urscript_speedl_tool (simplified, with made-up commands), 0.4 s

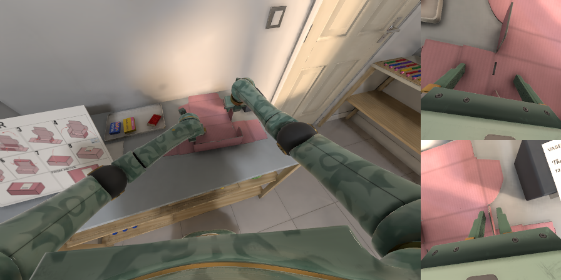R 112 517 579, -9 89 44, 98 0 19, 26. L -96 558 436, -11 87 49, 98 0 21, 108. Base. Camera 1356, 0 81 59, 100 0 0

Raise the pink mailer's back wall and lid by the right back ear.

right: speedl(in_tool([0.001, 0.000, 0.000, 0.00, 0.01, 0.00]), a=5)
right: rq_move(210)
left: speedl(in_tool([0.000, 0.000, 0.000, 0.00, 0.00, 0.00]), a=5)
left: rq_move(4)
set_base([0.000, 0.000, 0.000])
